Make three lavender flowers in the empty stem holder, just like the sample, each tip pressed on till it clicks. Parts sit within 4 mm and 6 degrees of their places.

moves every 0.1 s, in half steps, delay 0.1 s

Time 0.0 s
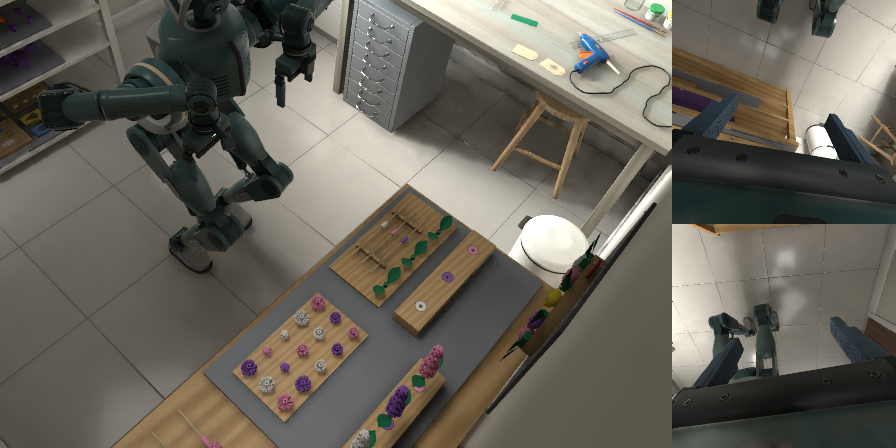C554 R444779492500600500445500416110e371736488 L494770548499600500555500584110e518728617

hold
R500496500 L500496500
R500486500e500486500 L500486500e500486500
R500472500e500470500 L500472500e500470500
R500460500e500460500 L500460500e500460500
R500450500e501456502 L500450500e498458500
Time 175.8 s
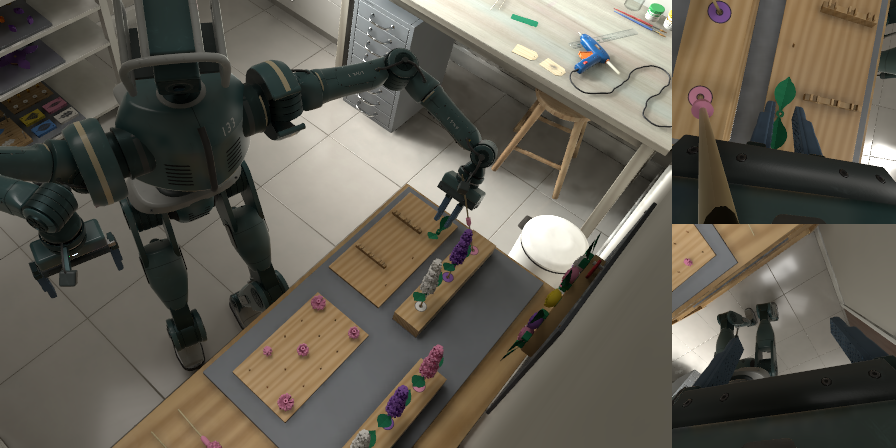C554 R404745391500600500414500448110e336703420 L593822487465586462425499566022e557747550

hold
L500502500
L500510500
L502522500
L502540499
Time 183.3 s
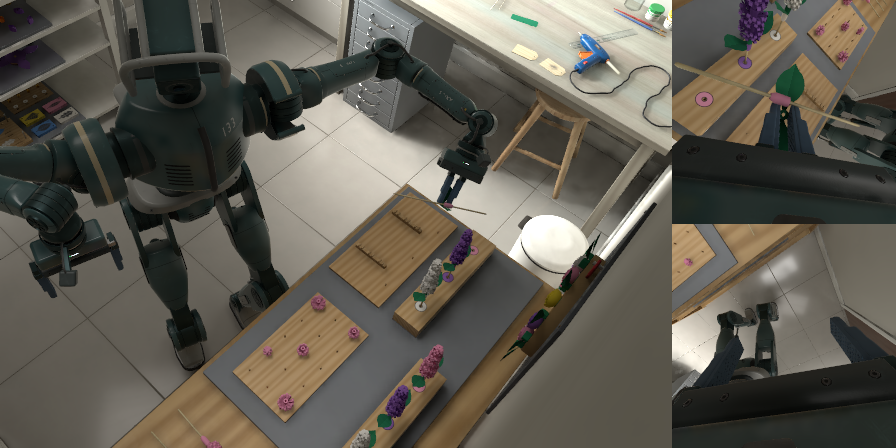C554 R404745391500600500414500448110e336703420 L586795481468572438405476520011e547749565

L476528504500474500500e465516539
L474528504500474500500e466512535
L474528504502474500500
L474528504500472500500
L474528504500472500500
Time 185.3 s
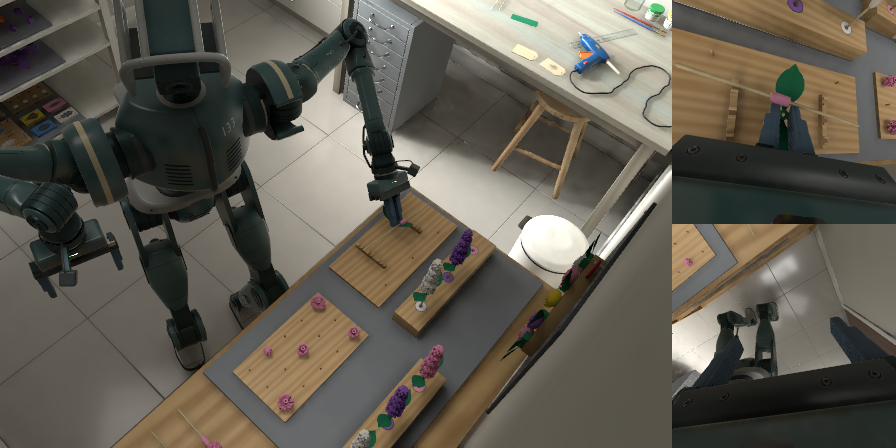C554 R404745391500600500414500448110e336703420 L562821483530573438428475436011e525756584

L491512502500486498500
L491510502500488498500
L492508500500492500500
L494506499500494500500
L498504500500496500500
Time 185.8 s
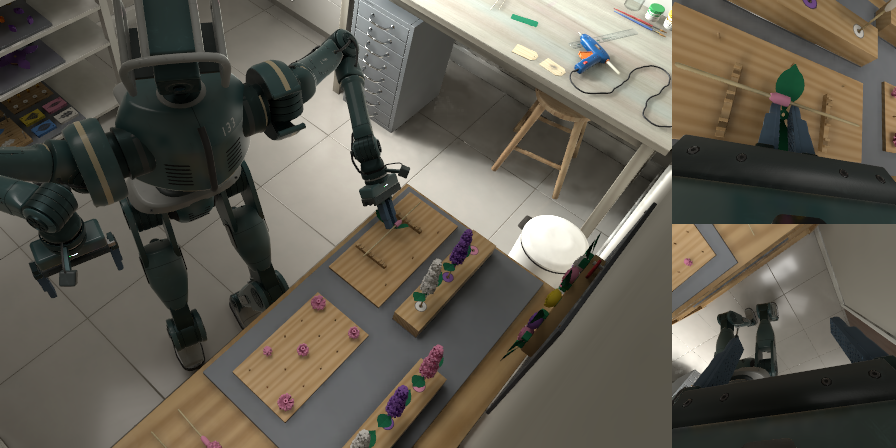C554 R404745391500600500414500448110e336703420 L560824483537572442435476428011e521764584

L498502501500496500500
hold
hold
hold
L500502500500502502500
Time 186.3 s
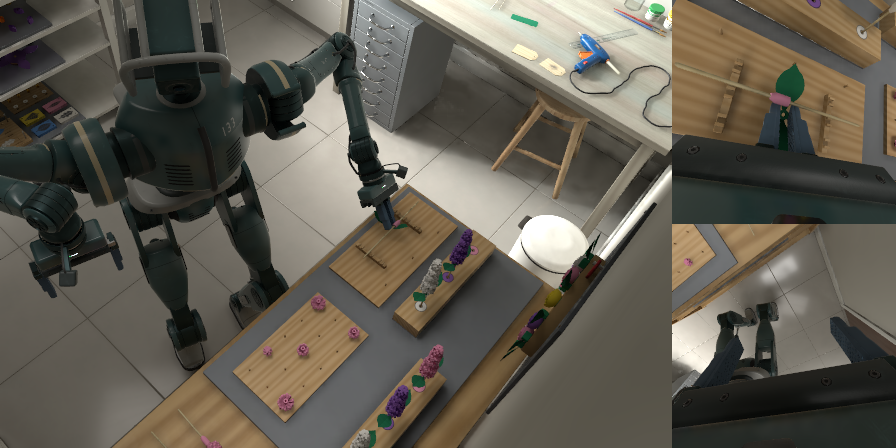C554 R404745391500600500414500448110e336703420 L559825483539572443437476426011e520765585

L500502500498504501500
L500502500
L500504500
L502506500502500500500
L502508500502500499500
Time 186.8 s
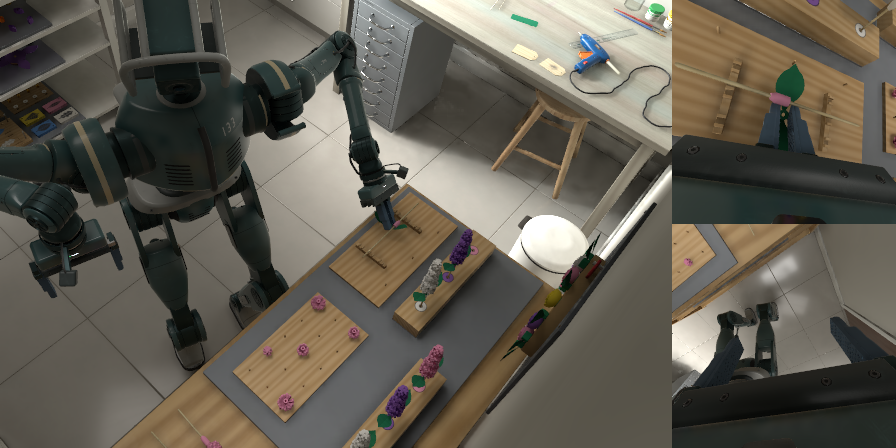C554 R404745391500600500414500448110e336703420 L559825483537572442436475428011e521764584

L500508498505500497500
L500508500507500498500
L500510500510498501500
L500510500510498501500
L500510500512498503500
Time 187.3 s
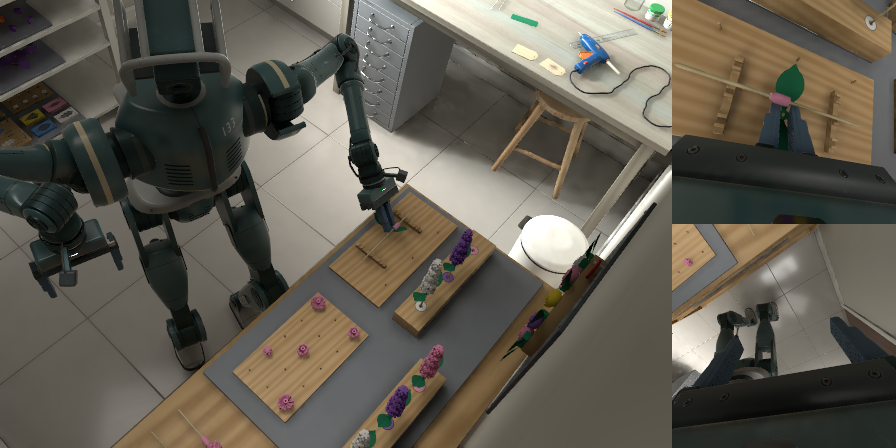C554 R404745391500600500414500448110e336703420 L559828483538575447436480426011e524765582

L500510502514498503500
L502510500516498504500
L502510500517498504500e548476475
L500508500517500506500e554464468
L498508500516500508500e552460468
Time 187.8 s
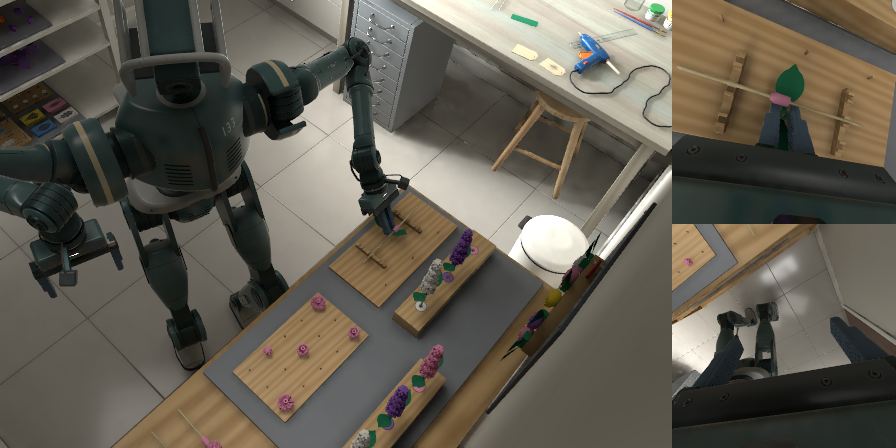C554 R404745391500600500414500448110e336703420 L559831484536584458437489423011e535760576

L498508500518502509500e548464467
L500506500518504509500e544464464
L498504500518504511500
L498502501517504513500e530478471
L500500500515506512500
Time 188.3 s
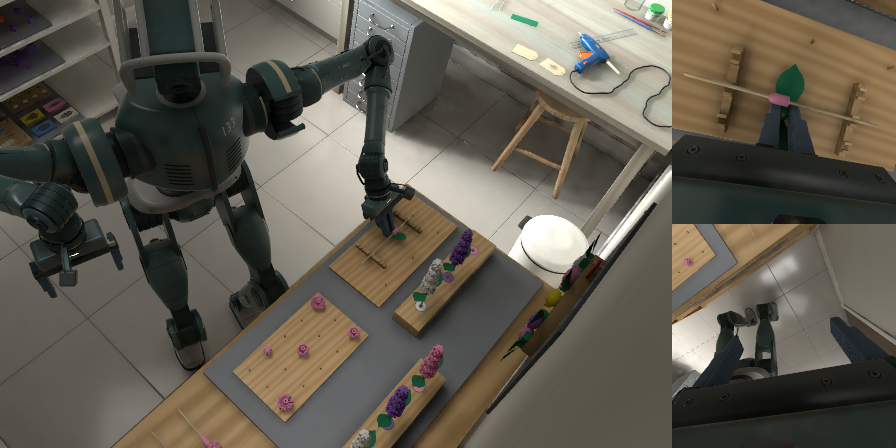C554 R404745391500600500414500448110e336703420 L559833484527592473436496423011e546752567

L498502501515506514500e523484475
L500500500515502514500
L498500500515500514500
L500500500513500514500
L500500502511500513500
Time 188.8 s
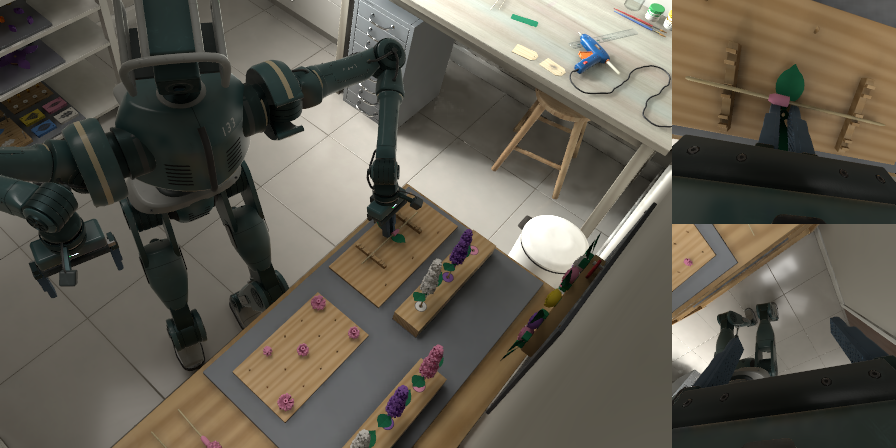C554 R404745391500600500414500448110e336703420 L559833485514598486434499425011e551749560

L500500500511500513500
L500500500511500513500
L500502500510500511500
L500500500510500511500
L500500500508500510500
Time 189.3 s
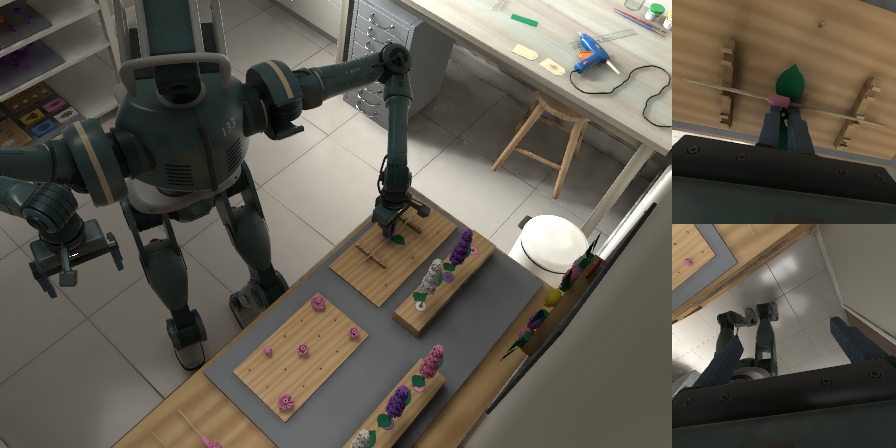C554 R404745391500600500414500448110e336703420 L559833485503600496434499425011e554748555

L500500500508500508500
L500500500506500508500
L500500500505500505500
L500500500503500503500
L500500500501500502500
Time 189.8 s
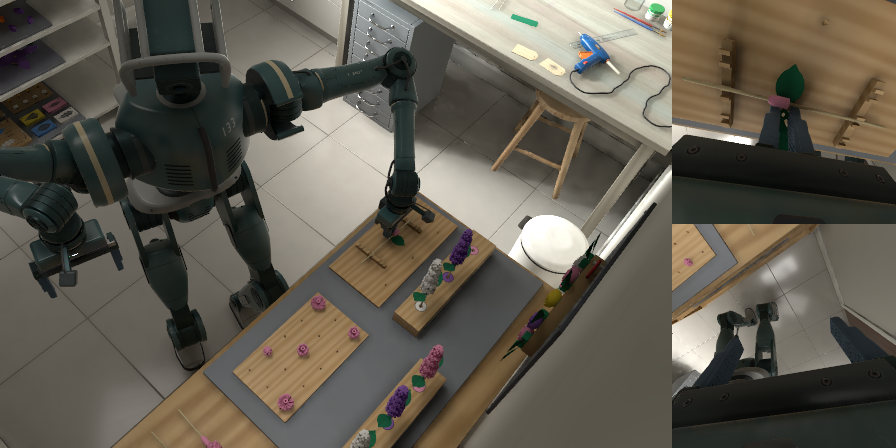C554 R404745391500600500414500448110e336703420 L559833485496600502434499425011e556748551

hold
hold
L492500506
L484500513
L480500520
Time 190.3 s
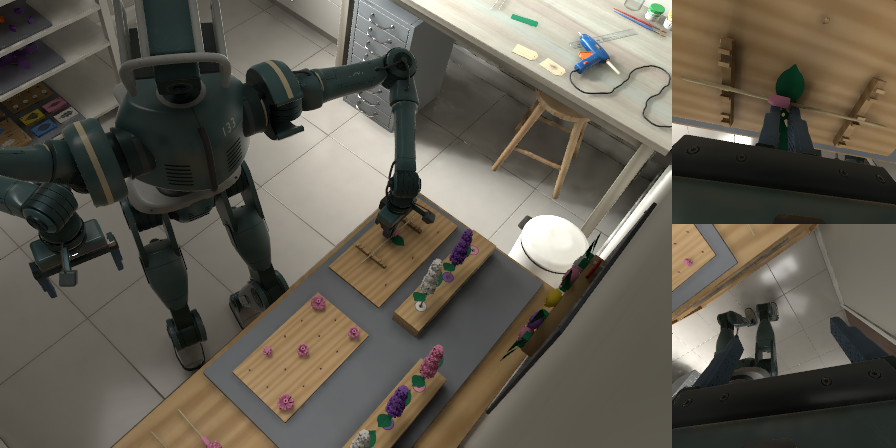C554 R404745391500600500414500448110e336703420 L558833486495600503434499425011e555748553

L475500525
L473500524
L473500524
L473500524502500500500
L475498525
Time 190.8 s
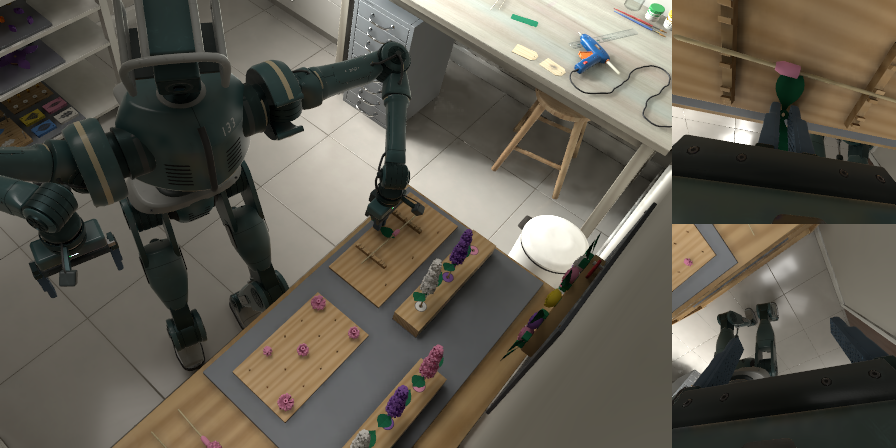C554 R404745391500600500414500448110e336703420 L551833492495600503434499425011e551749560

L483486518
L489472510
L497458503500502500500
L501454502498504500500
L510468501496510501500
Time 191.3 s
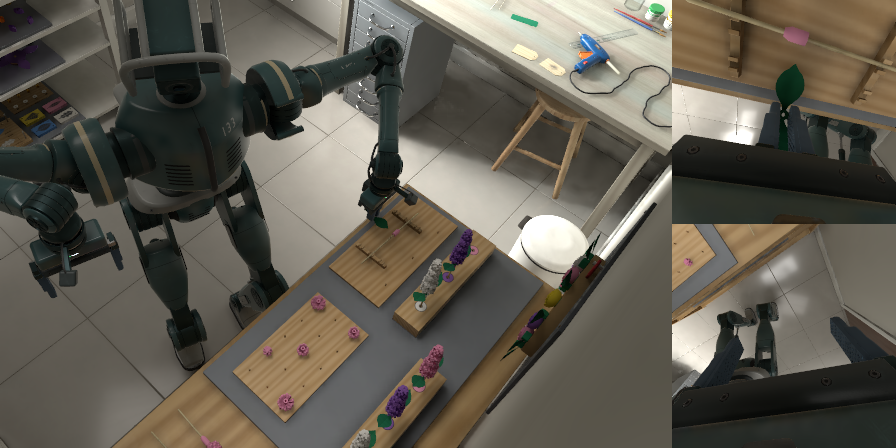C554 R404745391500600500414500448110e336703420 L548826495495600503433499426011e547749566

L517486498494518500500
L526496496490526499500
L530500497488530499500e485508517
L532500498486532498500
L532500496486534498500
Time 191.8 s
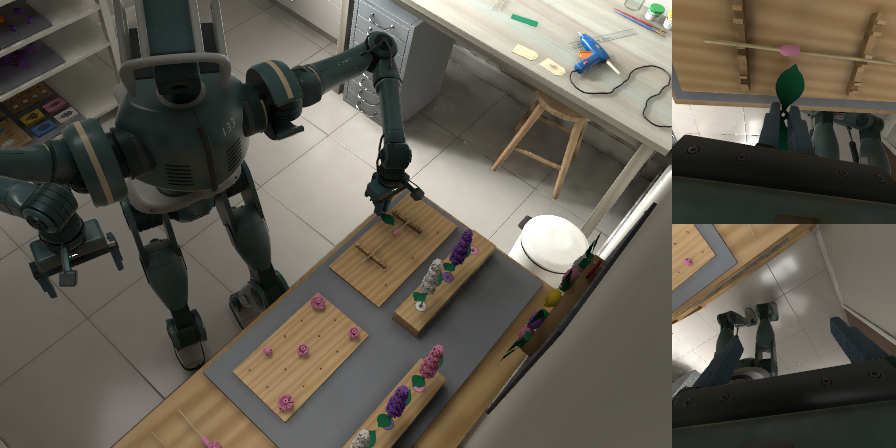C554 R404745391500600500414500448110e336703420 L554823495495600495419493442011e544750569

L532500496486536498500
L534500496486536498500
L534500496486534498500
L534500496484534498500
L532498498484534498500
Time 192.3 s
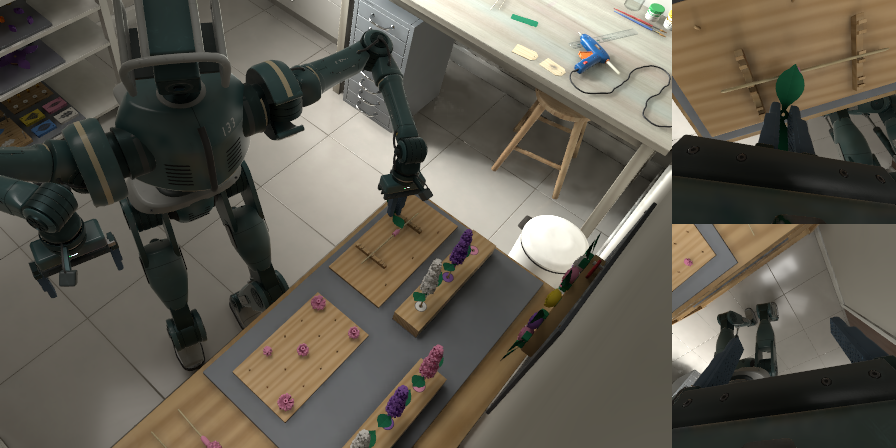C554 R404745391500600500414500448110e336703420 L563823494493598482405488473011e542751571

L532498498486534498500e500506498
L532500496486536498500e506508491
L533500494486536498500e509506490
L532498496486534498500
L532498498485534500500
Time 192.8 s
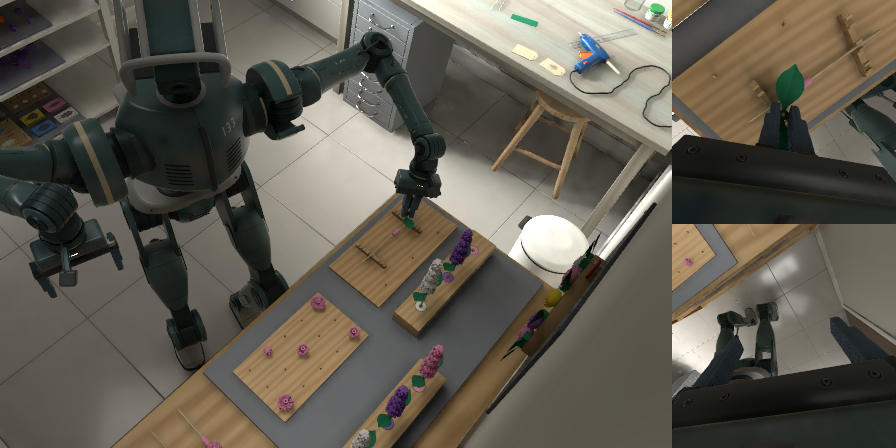C554 R404745391500600500414500448110e336703420 L572823492486595472401488507011e543752570

L532502498486536498500
L532506496486536498500
L532508498486536498500
L532508498486536498500
L530508497486534498500
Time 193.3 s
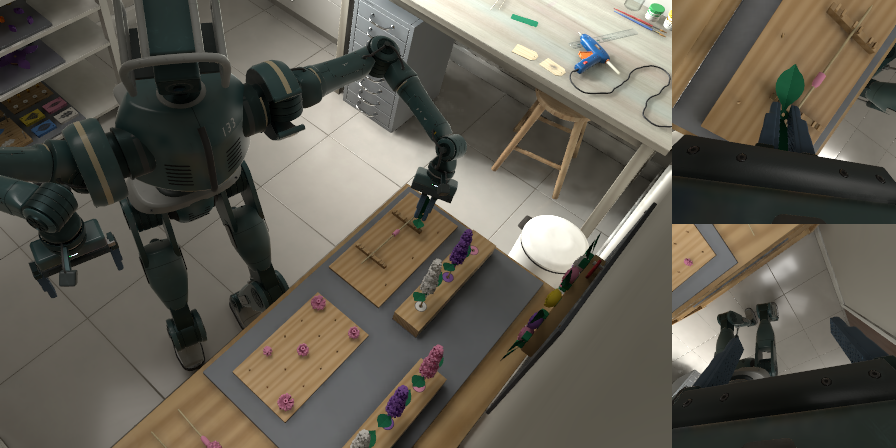C554 R404745391500600500414500448110e336703420 L581824492476591465409492540011e549750563

L530510497486534498500
L525510498486530498500
L521508497488524499500
L515504498492518500500
L508502500496512499500
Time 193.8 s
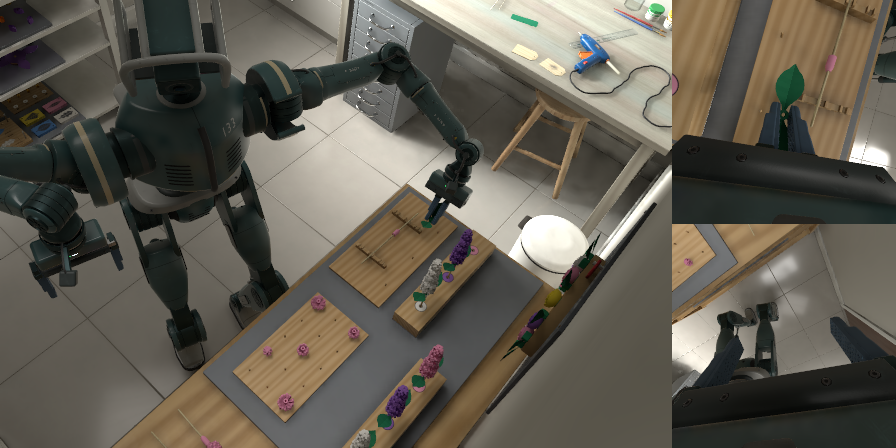C554 R404745391500600500414500448110e336703420 L588826491467586462423499564011e554748555

hold
L500502500
hold
hold
L508504494
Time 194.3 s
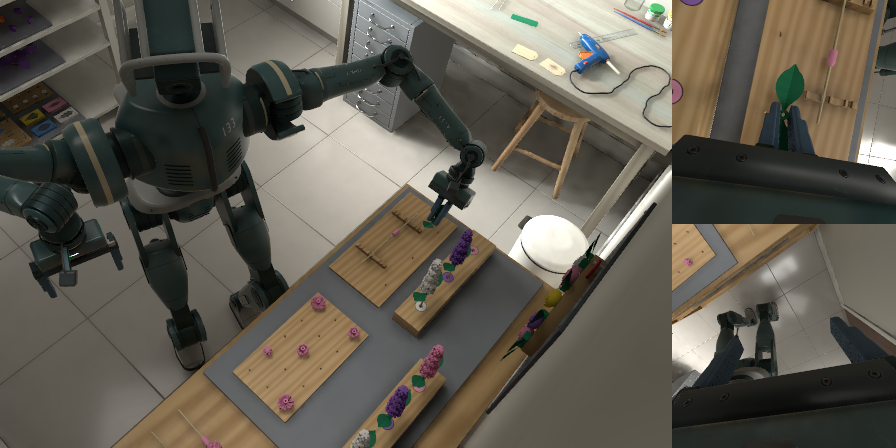C554 R404745391500600500414500448110e336703420 L589826491466586462425500566011e555748554

L516508487
L520514485
L520518485
L513522489
L505522495
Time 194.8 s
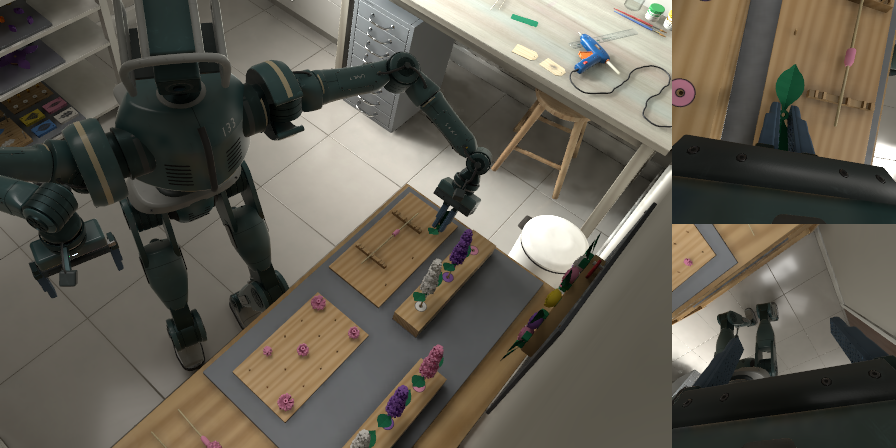C554 R404745391500600500414500448110e336703420 L593831488466586462425500566011e558748546

L500518500
L498514501e501508496
L498510500e499508498
L500504500500500500512e500506498
hold
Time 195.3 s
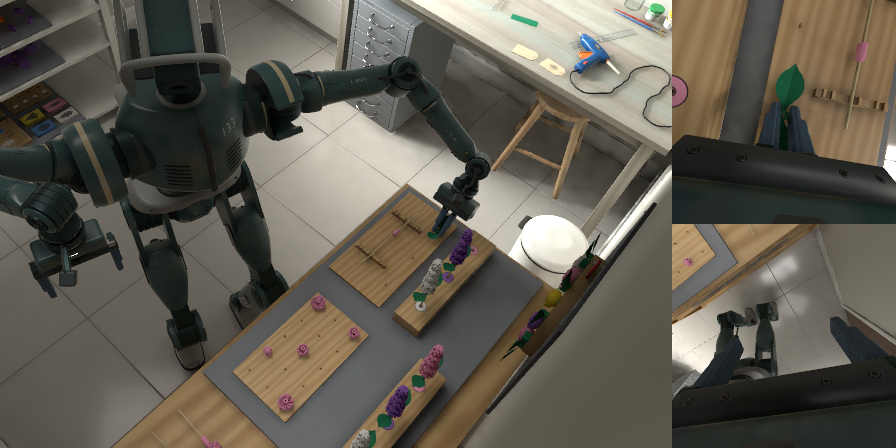C554 R404745391500600500414500448110e336703420 L594833488466586462425500566017e559749545

hold
hold
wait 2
L498492501
L498480501
L500462500
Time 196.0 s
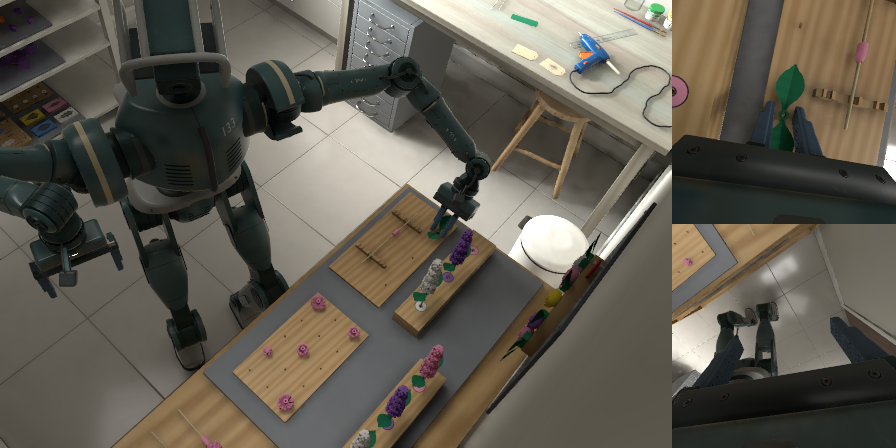C554 R404745391500600500414500448110e336703420 L593832488466586462425500566023e558749546

L500450502502500499500
L492460500507500496500
L484476498513500491500
L476490496518502486500
L473494493521502481500
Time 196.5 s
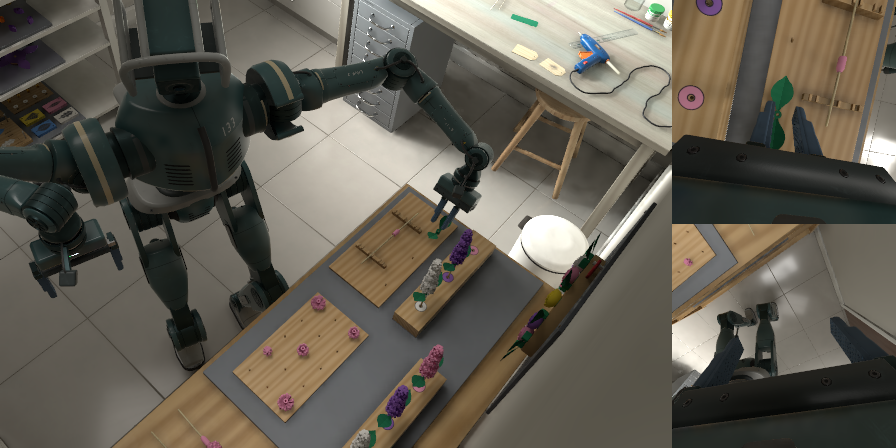C554 R404745391500600500414500448110e336703420 L591823487471590468425499567023e555748553

L469496492524500477500
L465496493527500476500
L465498493527502476500
L467496492527502476500
L465496493527500476500
